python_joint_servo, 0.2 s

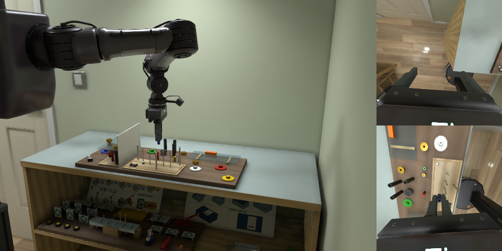R joints 101 63 -116 107 -73 0 33, 443 -312 136, 1 1 -100, -98 -17 -1, 10. L joints 142 57 -147 92 -79 25 115, 480 420 290, 0 0 -100, 0 -100 0, 110. Torso joints 832. Base. Camera -648 -799 497, 92 31 -25, 32 -95 0
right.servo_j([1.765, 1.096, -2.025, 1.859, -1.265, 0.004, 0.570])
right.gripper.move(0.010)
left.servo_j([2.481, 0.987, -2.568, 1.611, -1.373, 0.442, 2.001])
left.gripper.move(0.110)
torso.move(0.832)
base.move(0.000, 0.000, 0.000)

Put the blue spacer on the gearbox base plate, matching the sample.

right.servo_j([1.766, 1.178, -2.036, 1.893, -1.270, -0.020, 0.520])
right.gripper.move(0.000)
left.servo_j([2.477, 0.984, -2.568, 1.607, -1.371, 0.443, 2.000])
base.move(0.000, 0.000, 0.001)
